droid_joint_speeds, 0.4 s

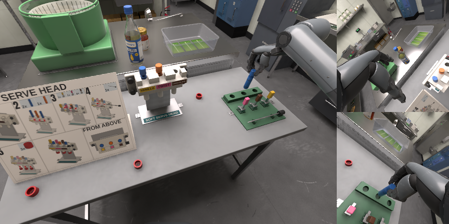R joints 45 62 -29 84 71 -66 3, 694 -364 161, 0 0 -100, 95 31 0, 13, tips 16 30 123, 25 59 125, 6 59 124, -13 41 58. L joints 101 71 -53 79 -95 96 -150, 577 193 484, 0 0 -100, -100 0 0, 96, tips 17 13 122, 29 -106 123, 6 -107 125, -18 -107 121. Torso joints 601. Base. Head 0 50. Camera 128 -1 552, 65 0 -76, 0 -100 0

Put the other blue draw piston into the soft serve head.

[0.28, 0.06, -0.02, 0.34, 0.03, -0.35, 0.40, 1.00, 0.003, 0.008, -0.006, -0.001, -0.007, -0.003, 0.000, -0.004, -0.002, 0.000, 0.003, -0.002, 0.01, -0.01, 0.00, -0.01, 0.00, 0.00, 0.00, 0.00, 0.000, 0.000, 0.000, 0.000, 0.000, 0.000, 0.000, 0.000, 0.000, 0.000, 0.000, 0.000, -0.002, 0.000, 0.000, 0.000, 0.00, 0.00]
